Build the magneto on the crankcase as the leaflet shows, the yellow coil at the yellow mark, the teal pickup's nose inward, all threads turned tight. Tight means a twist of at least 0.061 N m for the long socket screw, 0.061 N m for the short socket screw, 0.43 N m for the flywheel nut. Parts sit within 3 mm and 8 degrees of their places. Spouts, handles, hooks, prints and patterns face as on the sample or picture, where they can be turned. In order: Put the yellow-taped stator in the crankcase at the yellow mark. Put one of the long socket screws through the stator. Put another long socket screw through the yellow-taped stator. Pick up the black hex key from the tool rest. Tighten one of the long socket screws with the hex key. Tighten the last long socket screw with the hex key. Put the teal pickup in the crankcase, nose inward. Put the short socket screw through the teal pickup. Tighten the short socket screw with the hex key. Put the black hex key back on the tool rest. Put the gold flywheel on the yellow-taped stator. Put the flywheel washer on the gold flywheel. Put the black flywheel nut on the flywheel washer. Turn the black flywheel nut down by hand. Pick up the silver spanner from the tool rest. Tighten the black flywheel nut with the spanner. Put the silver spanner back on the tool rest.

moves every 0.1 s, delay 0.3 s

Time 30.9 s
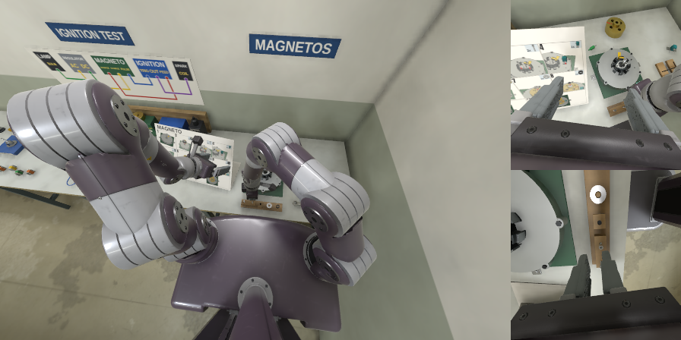C560 R495701326500600500515500401021e510579308 L463646342538574556583500444094e449539287

hold
R501500498500499500500
hold
R501499499
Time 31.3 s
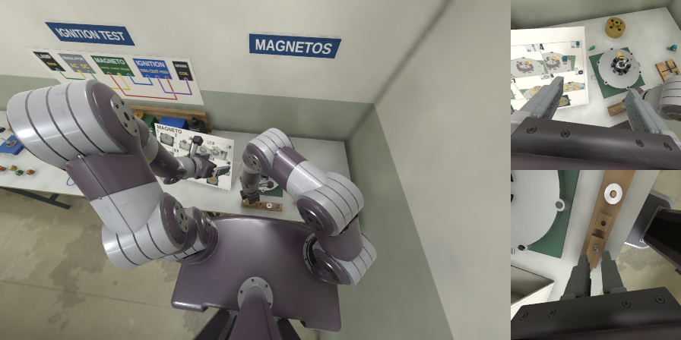C560 R494705324500600500540500408021e508581308 L463646342538574556583500444094e449539287

R501500500
R501504499
R500508498
R499512498
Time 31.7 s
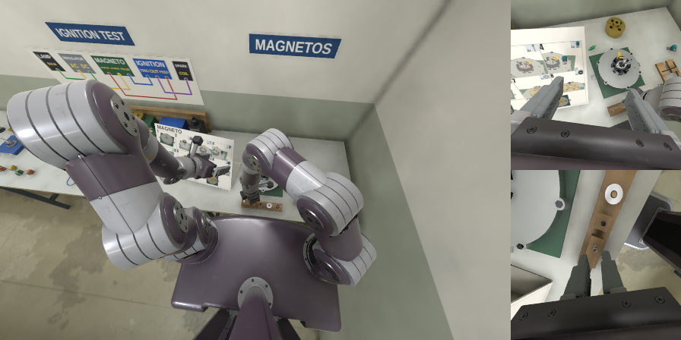C560 R495705324500600500540500408021e508581308 L463646342538574556583500444094e449539287

R499514499
R500511499
R500507499
hold
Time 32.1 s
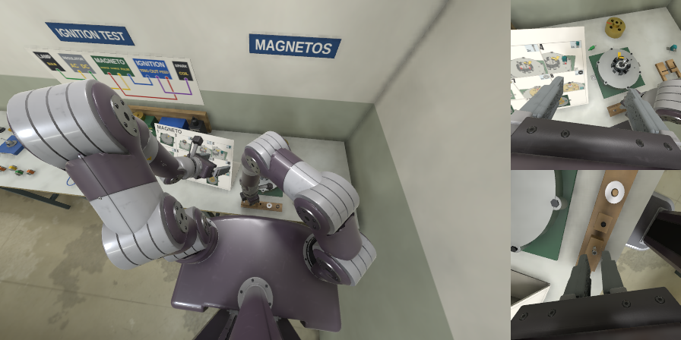C560 R494710324500600500540500408021e507586309 L463646342538574556583500444094e449539287

hold
hold
R501499499500500500480
hold
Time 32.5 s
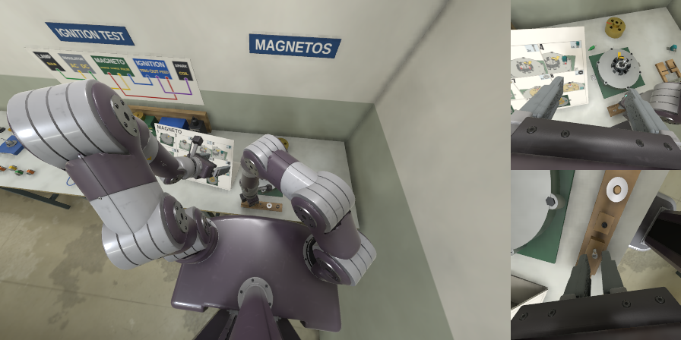C560 R494712324500600500540500408021e506587309 L463646342538574556583500444094e449539287

hold
R501500499
R501498499
R501495499
R501490499
R501484500
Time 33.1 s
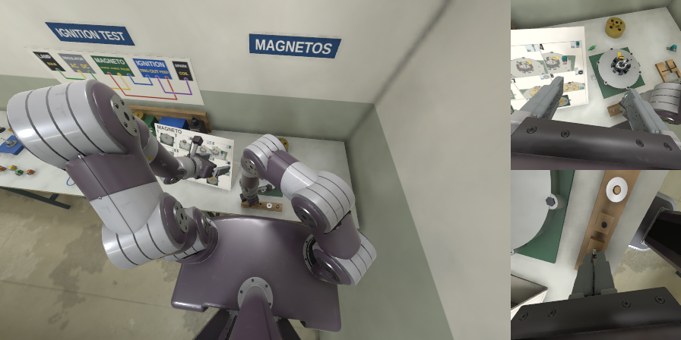C560 R494711323500600500540500408006e506587309 L463646342538574556583500444094e449539287

R502477504
R503470510500499500500
R506467517500497500500
R508467526500497500500
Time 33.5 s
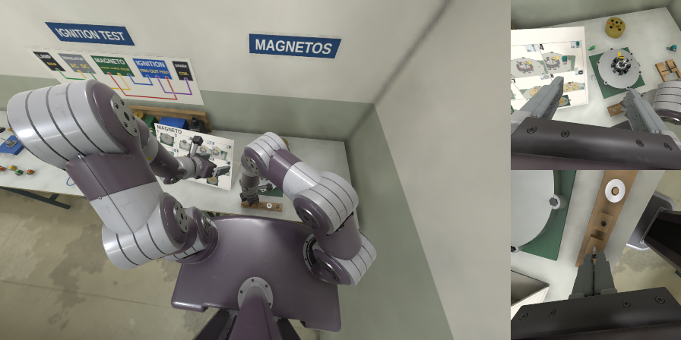C560 R494708323500600500540500408006e507584308 L463646342538574556583500444094e449539287

R511471535500497500500
R513478542500496499500
R514484546500496499500
R514489548500496500500
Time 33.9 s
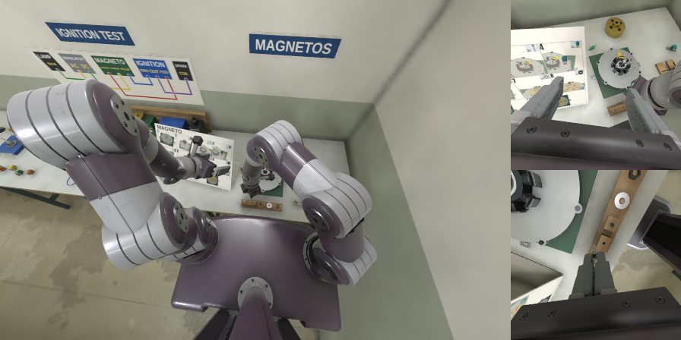C560 R496695331499600500543500410006e513574308 L463646342538574556583500444094e449539288

R513496545501496500500
R512506540501496500500
R510512532501497500500
R507514522501498500500
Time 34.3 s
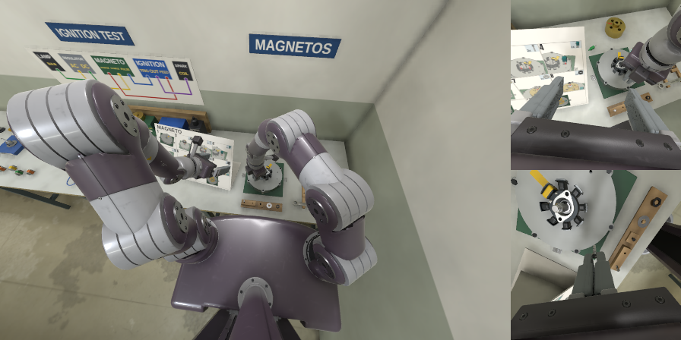C560 R502687352500600499548499412006e521575317 L463646342538574556583500444094e449539287

R504511512
hold
hold
hold
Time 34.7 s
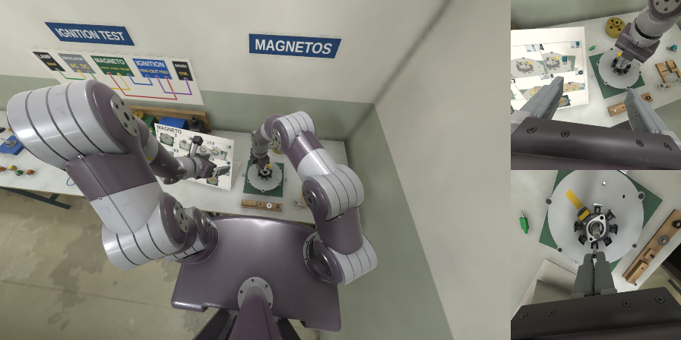C560 R505692364500600499552499414006e523582322 L462647341538574556583500444094e449539287

hold
R501503500
R501506500
R501507499
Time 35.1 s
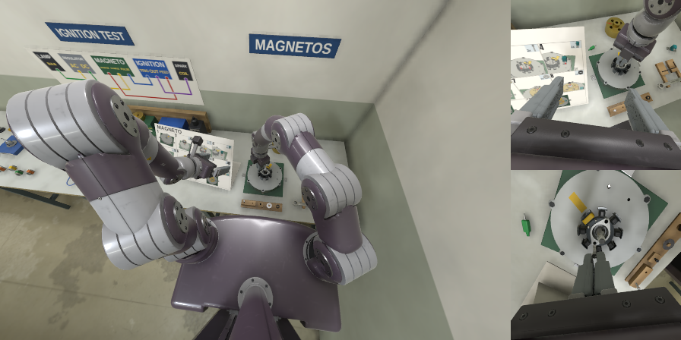C560 R506693365500600500552500414006e523583323 L463646341538574556583500444094e449539287

R501505499
R501504499
R501504499
hold
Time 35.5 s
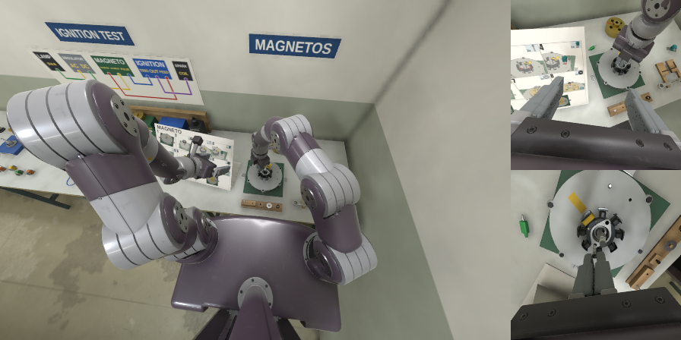C560 R506695365500600500552500414006e523584323 L463646341538574556583500444094e449539287

hold
hold
R500505498
R500511498
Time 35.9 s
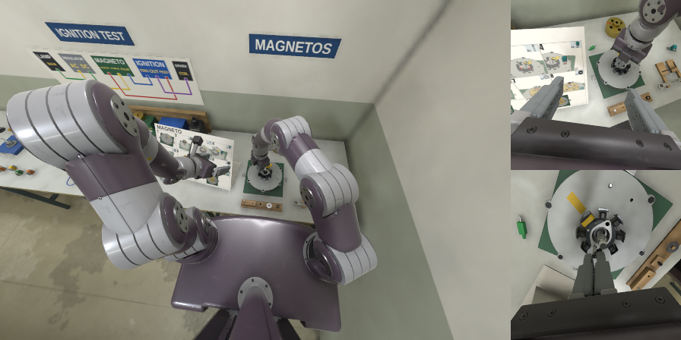C560 R506697365500600500552500414006e523586324 L463646341538574556583500444094e449539287

R501514499
R501513500
R501510499
R501506499
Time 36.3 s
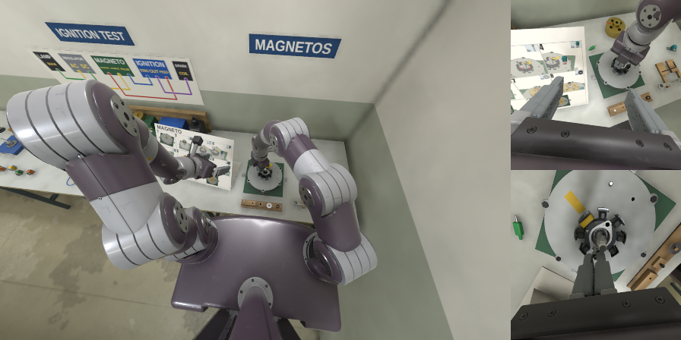C560 R506700365500600500552500414006e523588324 L463646341538574556583500444094e449539287

hold
hold
hold
R500501500500510500500
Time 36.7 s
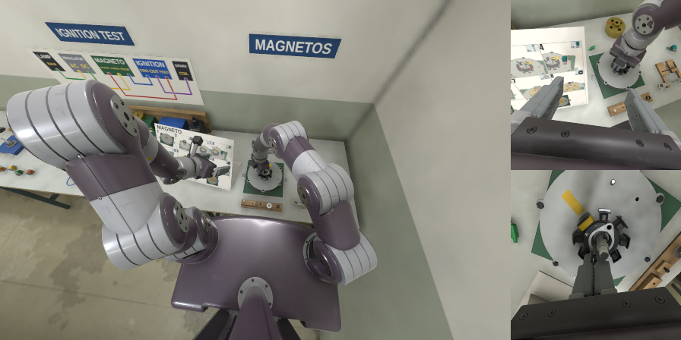C560 R506703365500600500552500414006e522591325 L463646341538574556583500444094e449539287

R500501501500522500500
R500501502500534500500
R500501502500541500500
R501501503501544500500
